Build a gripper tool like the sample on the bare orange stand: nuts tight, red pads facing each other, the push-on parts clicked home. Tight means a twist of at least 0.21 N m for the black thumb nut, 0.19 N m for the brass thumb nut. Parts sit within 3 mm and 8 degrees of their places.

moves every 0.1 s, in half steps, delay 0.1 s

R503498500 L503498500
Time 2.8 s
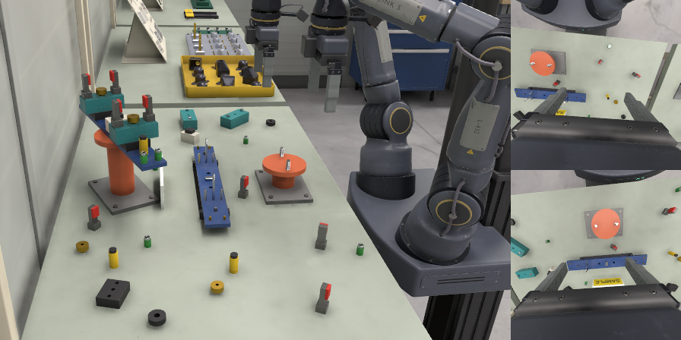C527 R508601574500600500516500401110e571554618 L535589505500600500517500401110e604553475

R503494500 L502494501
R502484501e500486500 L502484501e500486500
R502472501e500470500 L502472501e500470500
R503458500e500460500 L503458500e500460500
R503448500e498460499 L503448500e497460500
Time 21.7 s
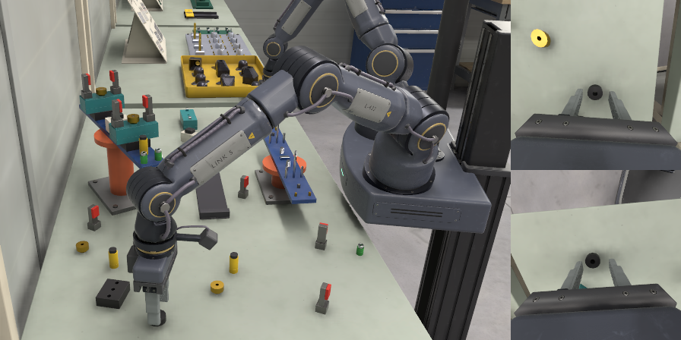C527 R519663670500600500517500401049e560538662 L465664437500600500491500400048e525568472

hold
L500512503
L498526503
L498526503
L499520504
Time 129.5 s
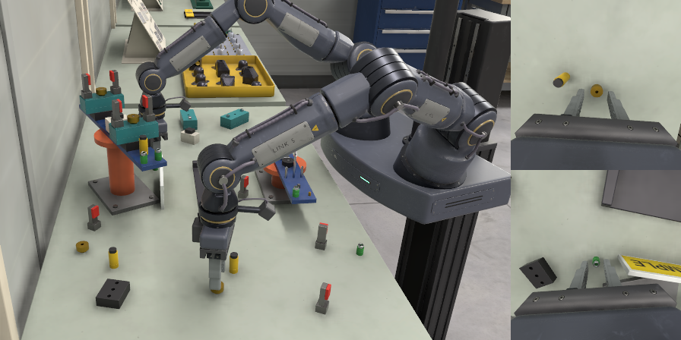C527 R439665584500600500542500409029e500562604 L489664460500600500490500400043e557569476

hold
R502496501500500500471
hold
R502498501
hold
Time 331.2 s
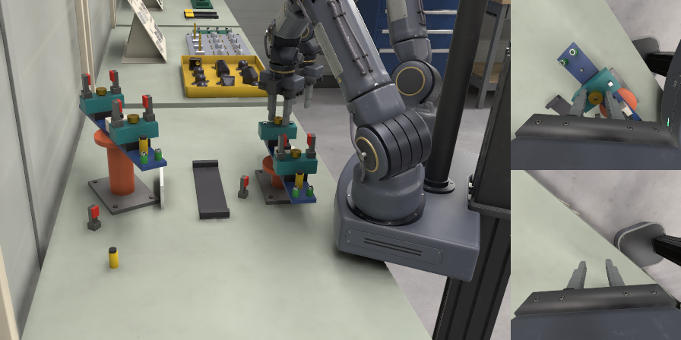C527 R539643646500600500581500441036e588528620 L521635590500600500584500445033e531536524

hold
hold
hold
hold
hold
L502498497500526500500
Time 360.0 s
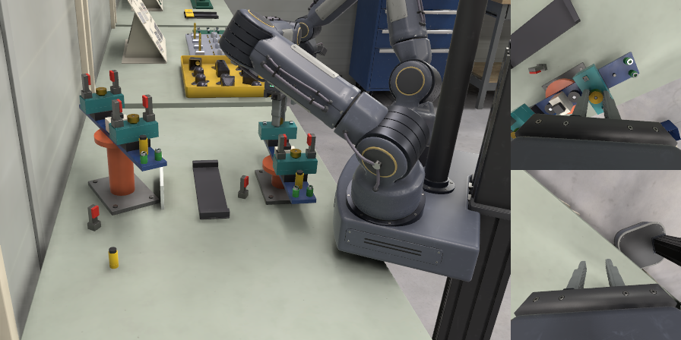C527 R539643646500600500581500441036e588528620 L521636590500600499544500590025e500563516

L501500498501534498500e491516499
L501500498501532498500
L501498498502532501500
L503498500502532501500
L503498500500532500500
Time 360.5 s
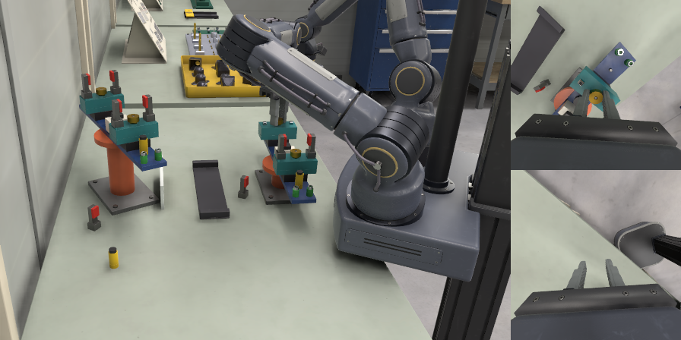C527 R539643646500600500581500441036e588528620 L520636590500600500569500572023e498565516

L503500500500534500500
L504500498500536500500
L504500498500530500500
L501498498500522500500e494512501
L503498500501516498500
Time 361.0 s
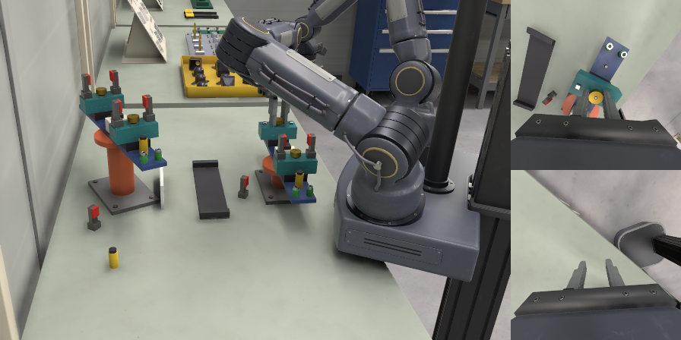C527 R539643646500600500581500441036e588528620 L520636590500600499586501552024e498567516

L503498500501512498500
L504498498500512500500
L504498498500512500500
L504498498500518500500
L503498500500526500500
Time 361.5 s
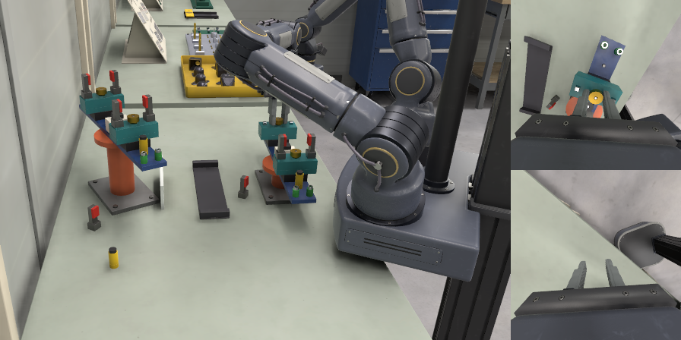C527 R539643646500600500581500441036e588528620 L520636590500600499591500542025e497568516

L503498500501532498500
L504498498501534498500
L502498497500526500500
L502498497500512500500
hold
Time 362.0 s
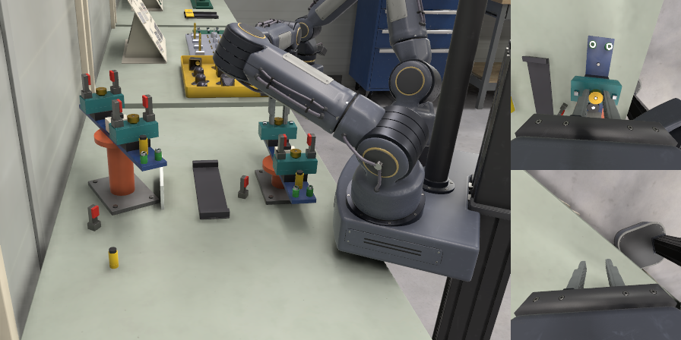C527 R539643646500600500581500441036e588528620 L520636590500600499598500518024e497569516

hold
L502498497500500500510
L502498497500500500509
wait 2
L501500498
hold
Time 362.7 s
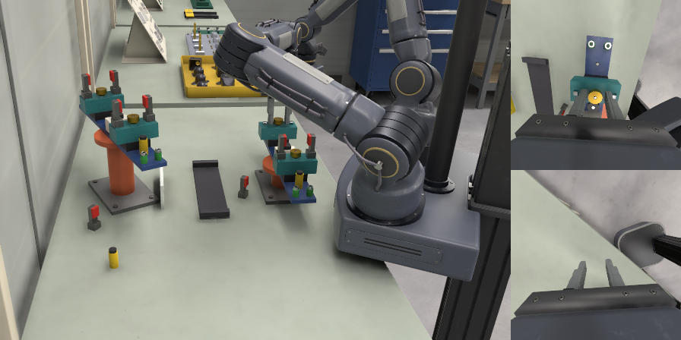C527 R539643646500600500581500441036e588528620 L521636590500600499598500518033e497569517

L500498497502476501500
L500498497502436501500e502492497
L502498497500406500500
L501500498500398500500
L501498498500394500500e510478500
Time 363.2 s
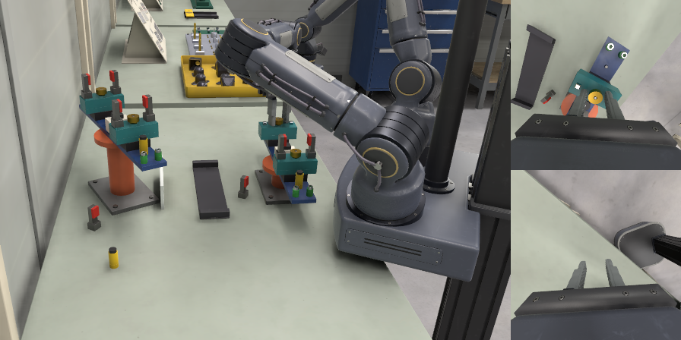C527 R539643646500600500581500441036e588528620 L521636590500600500577500564033e497567516

L501498498500394500500
L502498497500394500500
L502498497502396501500e514476498
L502498497500418500467
L500498497500462500500
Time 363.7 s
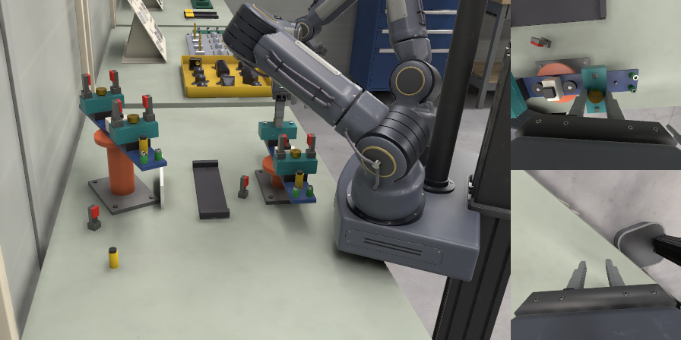C527 R539643646500600500581500441036e588528620 L521636590500600500492500600033e501560516

hold
hold
hold
hold
L501498498500506500500
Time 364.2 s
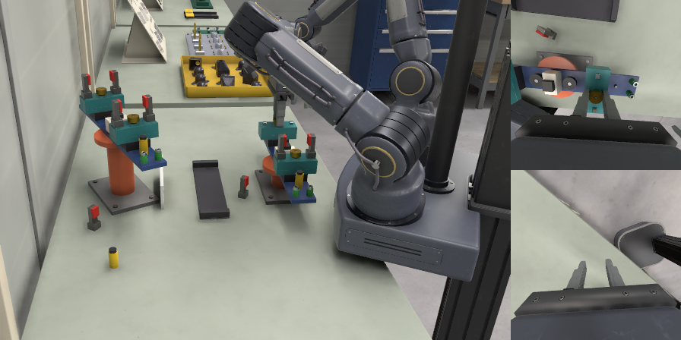C527 R539643646500600500581500441036e588528620 L521636590500600500482500598024e502559516

L501498498500520500500
L501498498500530500500
L501498498500532500500
L501498498502532501500
L501498498502534501500
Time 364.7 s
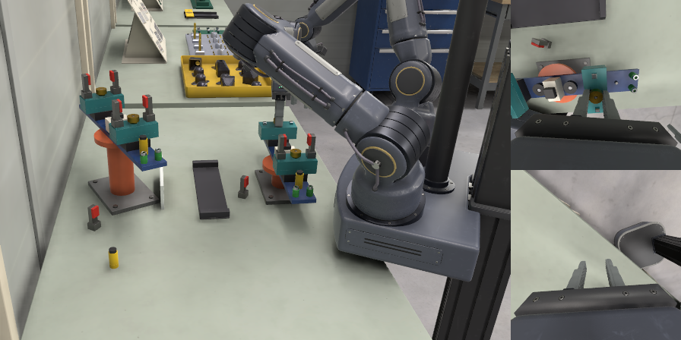C527 R539643646500600500581500441036e588528620 L521636590500600499503501600023e501560517

L501498498501530498500
L501498498501522498500
L501498498500516500500
L503498500500514500500
L503498500500514500500
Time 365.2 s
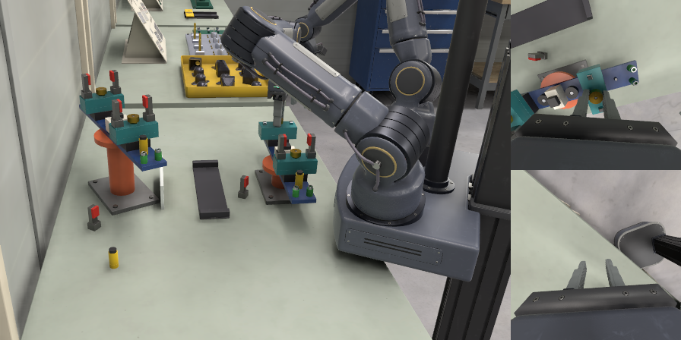C527 R539643646500600500581500441036e588528620 L520636590500600500522500598024e500562516

L501498498502514501500
L501498498502512501500e494510501
L501498498500512500500
L501498498500514500500
L503500500500514500500
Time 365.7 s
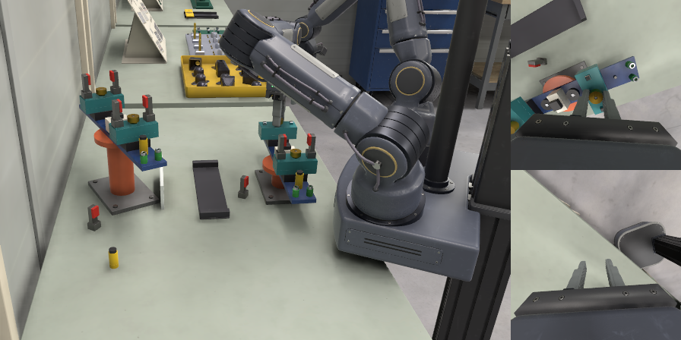C527 R539643646500600500581500441036e588528620 L520636590500600500532500595025e500563516

L503500500500512500500
L503500500501512498500
L501500498501516498500
L501500498500526500500
L501498498500532500500
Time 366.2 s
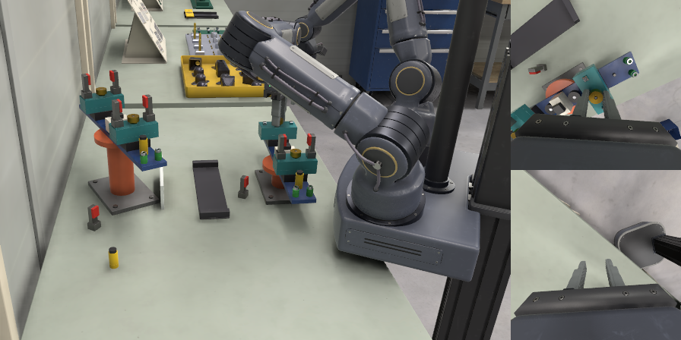C527 R539643646500600500581500441036e588528620 L520636590500600500544500590025e499564516

L503498500500532500500
L503498500502532501500
L503498500502534501500
L503500500500532500500
L503500500501530498500e493514500
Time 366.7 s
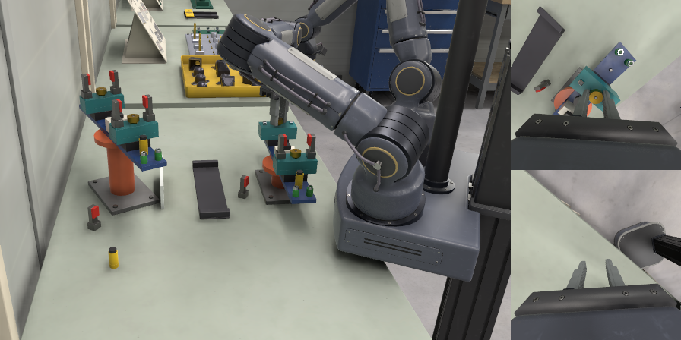C527 R539643646500600500581500441036e588528620 L520636590500600500570500572023e498565516

L503500500501532498500
L504500498500536500500
L504498498500532500500
L502498497500522500500
L501498498500516500500
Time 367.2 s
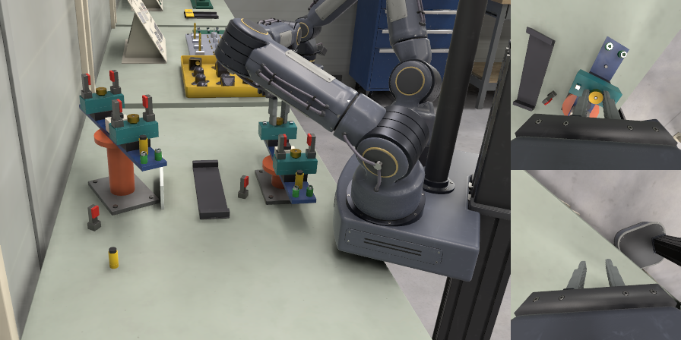C527 R539643646500600500581500441036e588528620 L520636590500600499586500552024e497567516

L503498500500514500500
L503498500500512500500
L504500498502512501500
L504500498503518500500
L502500497501526498500
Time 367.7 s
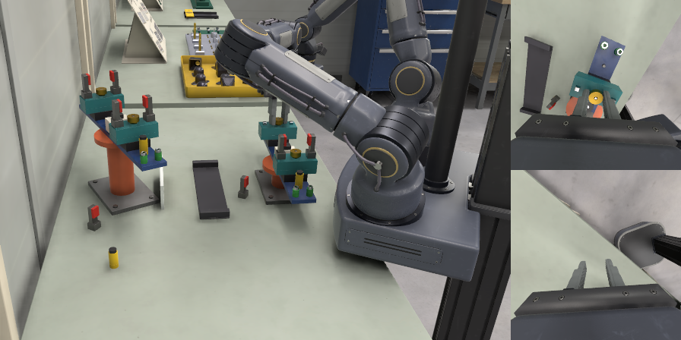C527 R539643646500600500581500441036e588528620 L520636590499600500591501542025e497568517

L502500497498532499500e493516503
L501498498500534500500
L503498500500526500500
hold
hold
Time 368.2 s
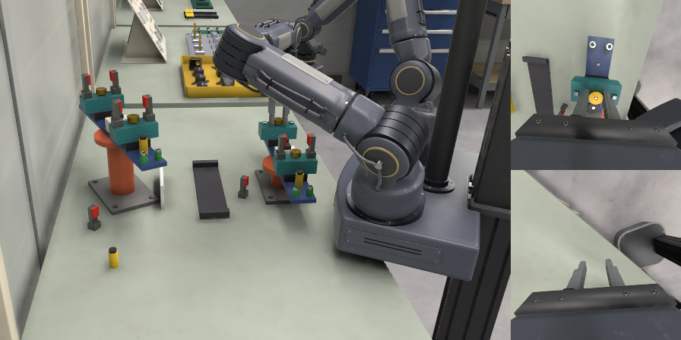C527 R539643646500600500581500441036e588528620 L520636591500600499598500518024e496570517

hold
L502498497500500500510
L502498497500500500509
hold
hold
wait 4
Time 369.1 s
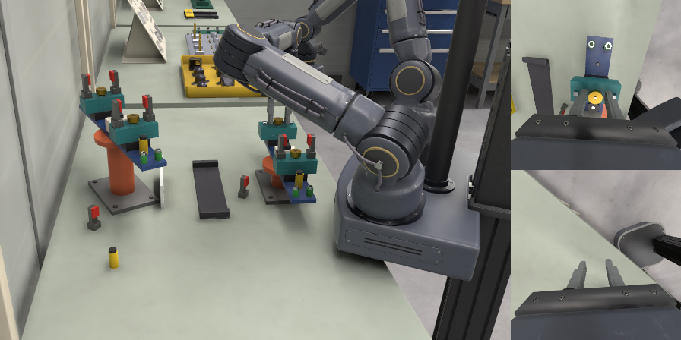C527 R539643646500600500581500441036e588528620 L521636590500600499598500518033e496570517

L501500498502476501500
L501500498502436501500
L500498497500408500500e507484497
L500498497500396500500
L501498496500394500500
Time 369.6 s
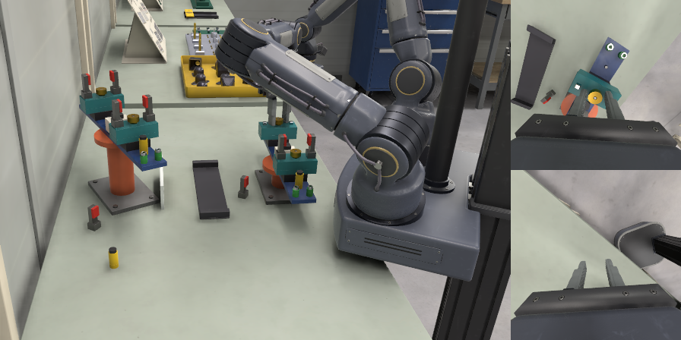C527 R539643646500600500581500441036e588528620 L521636591500600500577500564033e497567517

L502498497502396501500e511478498
L501498498502396501500
L501498498500394500500
L501498498500420500467
L501498498500462500500
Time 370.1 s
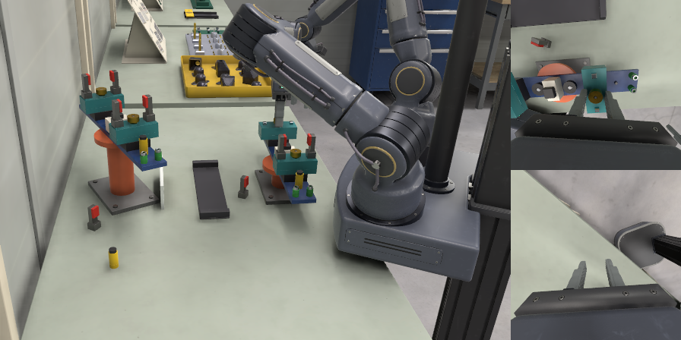C527 R539643646500600500581500441036e588528620 L521636591500600500491500600033e501560517

hold
hold
hold
hold
L501500498502506501500
L501500498502520501500
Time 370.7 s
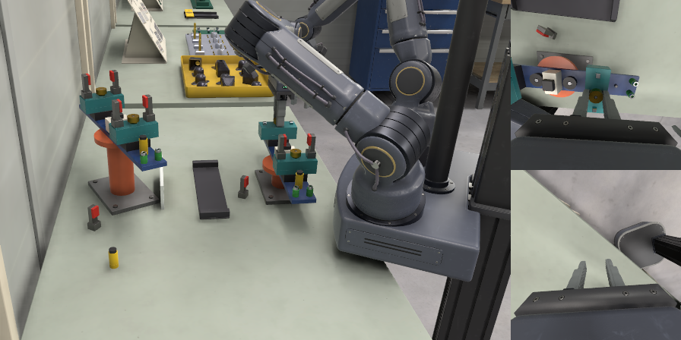C527 R539643646500600500581500441036e588528620 L521636590500600499482501598024e502559517

L501500498501530498500e490514497
L500500497501532498500
L498500499500532500500
L498500499499534502500
L501500498502536501500
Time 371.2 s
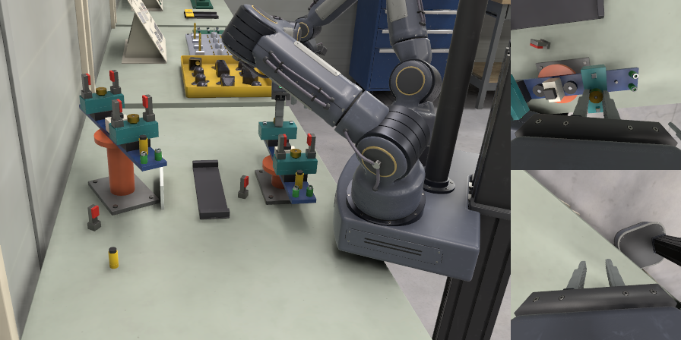C527 R539643646500600500581500441036e588528620 L521636590501600500505500600023e501561516

L501500498502536501500
L503500500500532500500
L501500498500522500500
L501500498500516500500
L501500498500514500500
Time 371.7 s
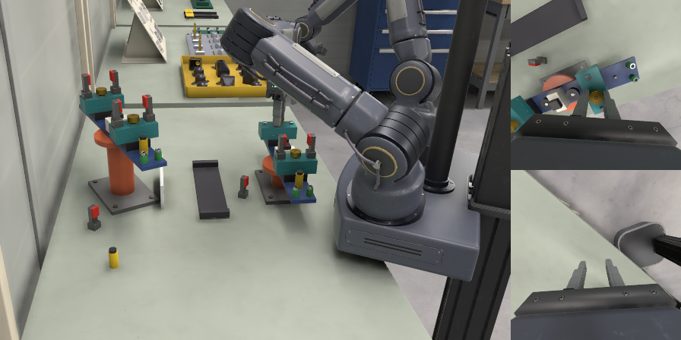C527 R539643646500600500581500441036e588528620 L521636590500600500531500595025e500562516

L501498498500512500500e494510501
L501498498502512501500
L503498500502516501500
L503498500500526500500
L501498498501532498500
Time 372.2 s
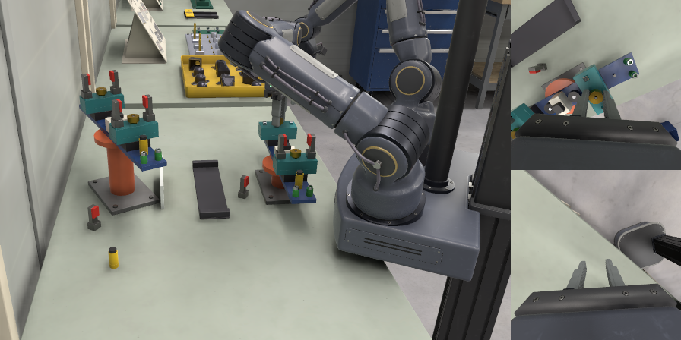C527 R539643646500600500581500441036e588528620 L521636590500600500542500591025e499564516

L501498498501532498500
L501498498500534500500
L501498498500534500500
L503498500500532500500
L503500500500530500500e494514501
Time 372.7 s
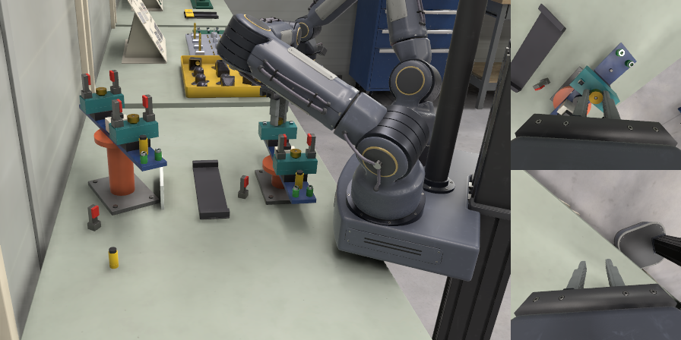C527 R539643646500600500581500441036e588528620 L520636590500600500568500574023e498565516

L503500500502532501500
L503500500502536501500
L504500498500532500500
L502498497501522498500
L502498497501516498500
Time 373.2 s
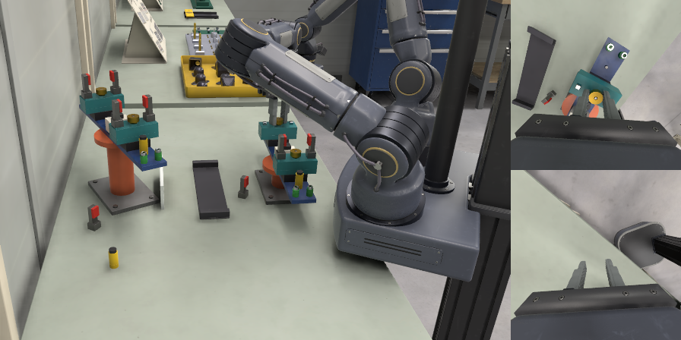C527 R539643646500600500581500441036e588528620 L520636590500600500585501553024e497567517

L502498497500514500500
L501498498500512500500
L503498500500512500500
L503498500500516500500
L504498498500526500500
